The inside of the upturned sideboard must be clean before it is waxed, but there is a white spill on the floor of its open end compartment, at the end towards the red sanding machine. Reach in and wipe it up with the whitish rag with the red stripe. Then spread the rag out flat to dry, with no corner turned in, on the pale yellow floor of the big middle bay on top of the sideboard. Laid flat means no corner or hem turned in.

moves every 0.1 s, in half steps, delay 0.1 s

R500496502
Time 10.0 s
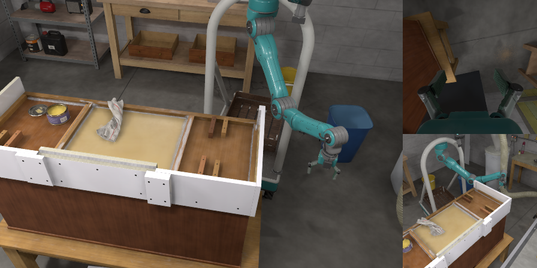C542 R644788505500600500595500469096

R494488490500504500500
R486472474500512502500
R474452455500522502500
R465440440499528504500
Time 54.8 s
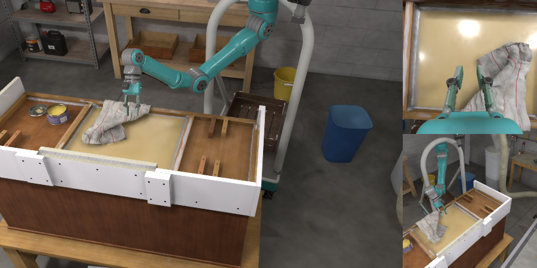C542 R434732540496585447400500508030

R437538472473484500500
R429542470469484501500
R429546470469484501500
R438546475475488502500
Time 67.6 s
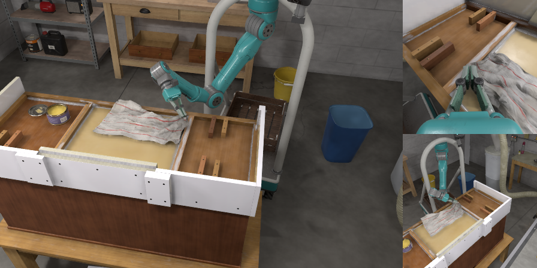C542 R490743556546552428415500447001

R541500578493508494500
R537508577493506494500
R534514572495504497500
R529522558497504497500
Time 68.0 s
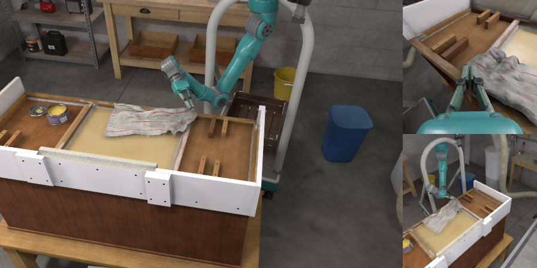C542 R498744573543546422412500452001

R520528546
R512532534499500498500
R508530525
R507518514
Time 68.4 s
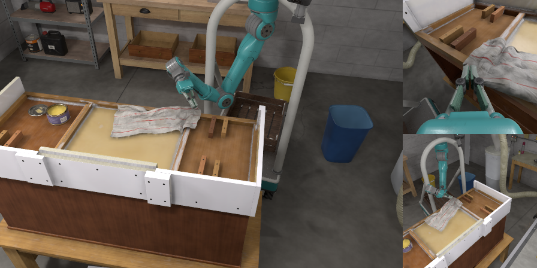C542 R501750582542544421412500453001

hold
hold
hold
hold
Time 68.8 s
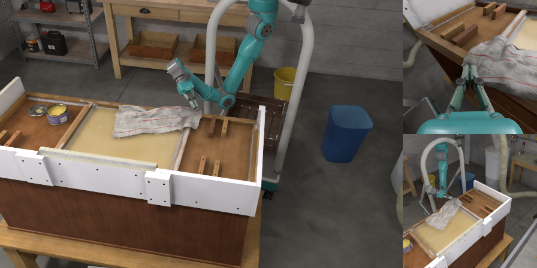C542 R502752583542544421412501453001

R500508510500502502500
R498518516500502502522
R499512512
hold
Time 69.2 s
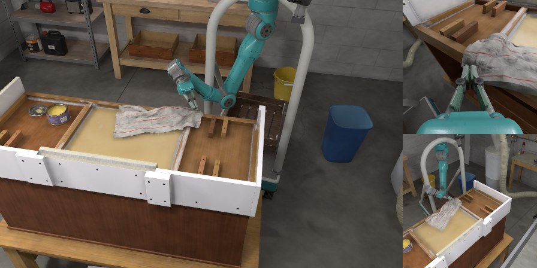C542 R501755585541544420411500454001

R501498502
hold
hold
R500494502500500502500
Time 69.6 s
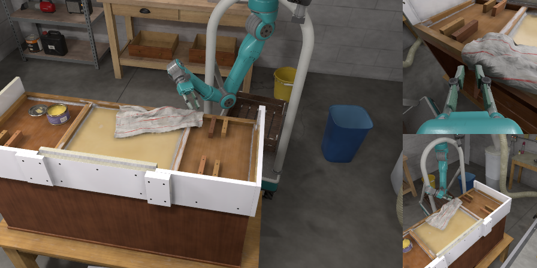C542 R501755585541544420411500454024

R499478506497504514500
R497460512496506526512
R493452513494508534500
R487450513495508536500
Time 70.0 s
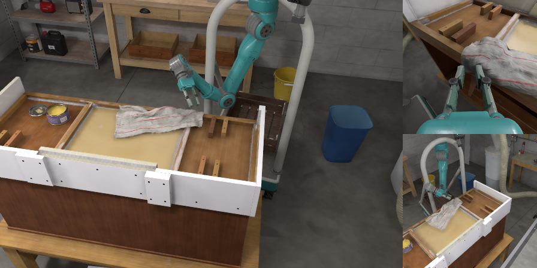C542 R501749586533547418411487457024

R483454512497506536500
R477460509497506536500
R470470503500504535500
R465480500504504534500
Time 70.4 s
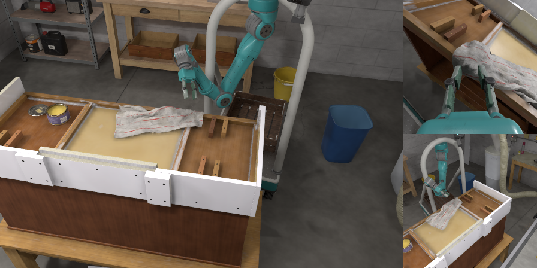C542 R496741588515552416416462462036

R462488497506504534500
R462492497508504533500
R462496497509504531500
R462496497509502531500
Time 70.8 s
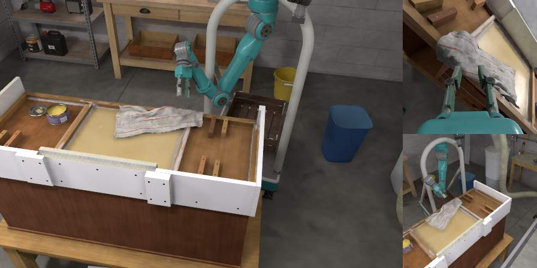C542 R487738587499558419427444461036

R460496494511502531500
R462494495513502532500
R462494497515502530500
R462494497517502531500
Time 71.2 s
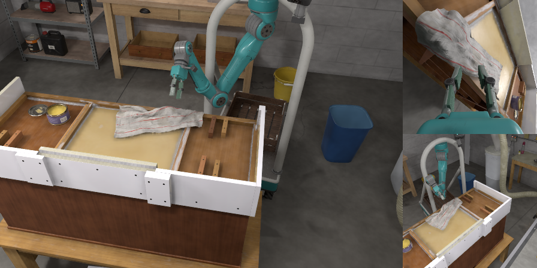C542 R478738586484563424441432456036

R462494495519502531500
R464496495519500531500
R464494495522500530500
R464492495524500528500
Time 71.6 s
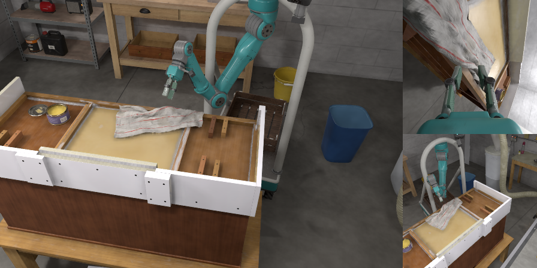C542 R470738585469568433457427446036

R464492495524500527500
R464492495524500527500
R464492495527500525500
R463492493529500524500
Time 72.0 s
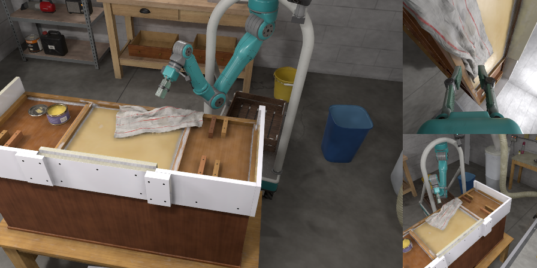C542 R461736583455571446472432433036

R463492493532502522500
R465492493533502518500
R465490493533502516500
R465490493534500514500
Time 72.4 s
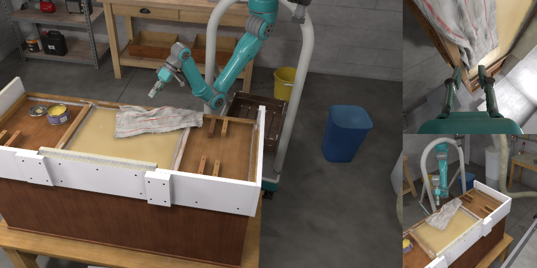C542 R453735581444575464481446418036

R465490493534500512500
R466490494535502510500
R468490494535502508500
R469490492533500508500
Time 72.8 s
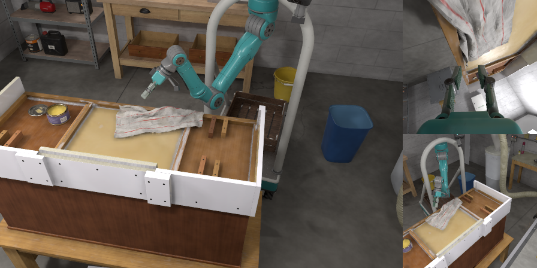C542 R445734579438576484484468407036

R473490493531500508500
R479492495526498504500
R488494499514498503500
hold
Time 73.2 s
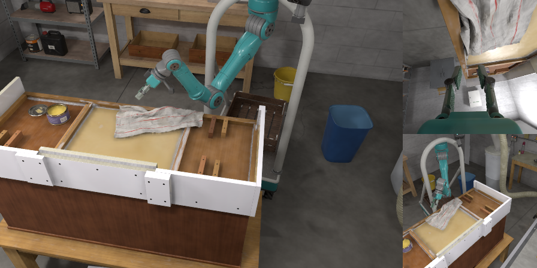C542 R439732578435576500486488402036

hold
R502496500500502500500
hold
R501498502500500500500
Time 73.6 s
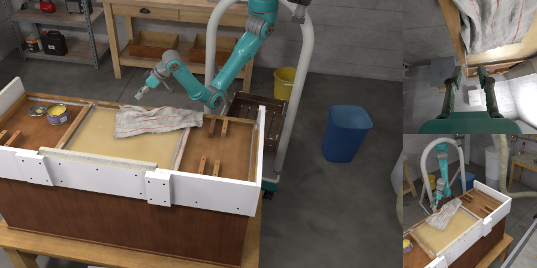C542 R439732578434575501486488402036

R500500502500500498488
R489512502504500493500
R479524501509502488500
R475532500512504486500
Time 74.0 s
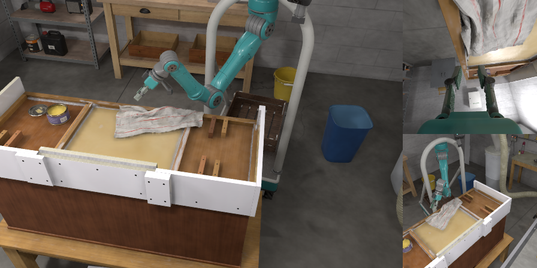C542 R437735578437578503485491401031

R478534499510504486500
R485532501507502489500
R491528502503500495500
R498526501
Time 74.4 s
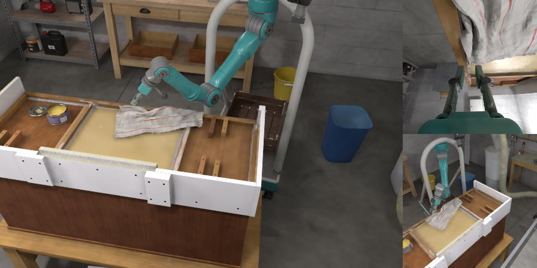C542 R432742577444583510483500402024

R500526500
R502524500500500500500
R501522502
R501512502
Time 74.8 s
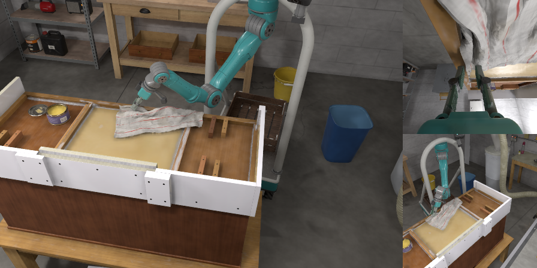C542 R432748577445583510483500402024

hold
hold
R502498500500500500476
hold
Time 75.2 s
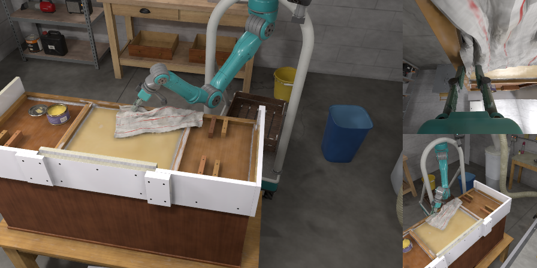C542 R432750577445583510483500402024

hold
R501496502
hold
hold
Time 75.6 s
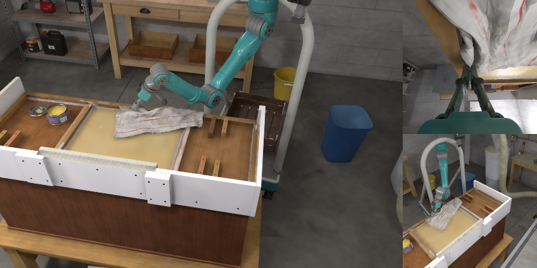C542 R432750577445583510483500402002

hold
hold
R503476511492498506500
R503456521487496511500
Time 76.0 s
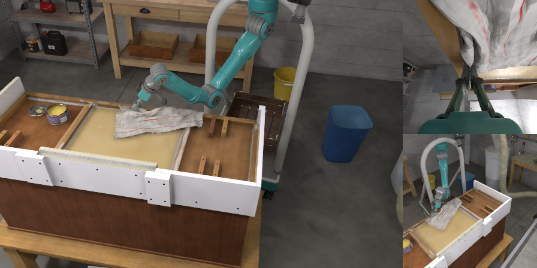C542 R432749577445583509483500401002

R503446532483494512500
R501446537482494514500
R499454547481494512500
R495466556479494509500
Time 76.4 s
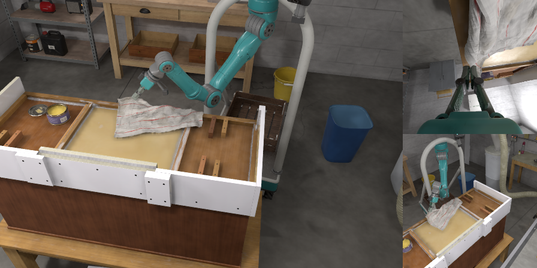C542 R432738584436577496488485402001

R491482562478492505500
R491494564481492504500
R485508562484494500500
R480518559486496499500
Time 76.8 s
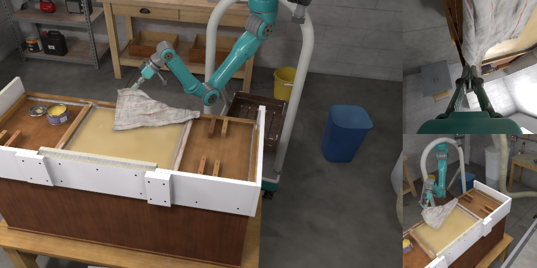C542 R430736597434573481494470405001

R475530552489496495500
R471536542491496496500
R474536531493496496500
R480532522495498497500
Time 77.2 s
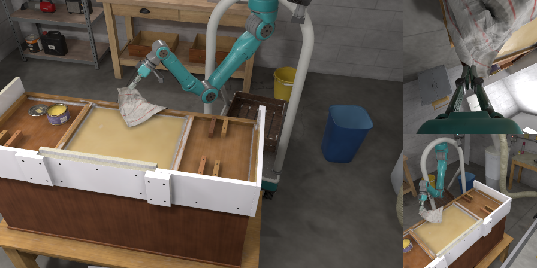C542 R424743607437574474496463407001

R489516512497498497500
R497502505
hold
hold
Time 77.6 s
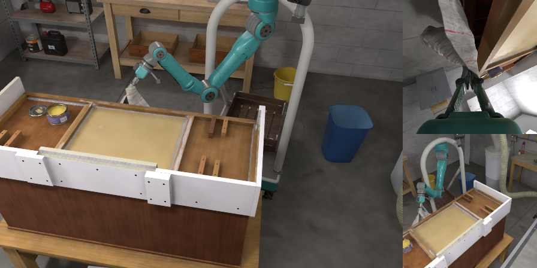C542 R421746609439574472496461408001

hold
hold
hold
hold
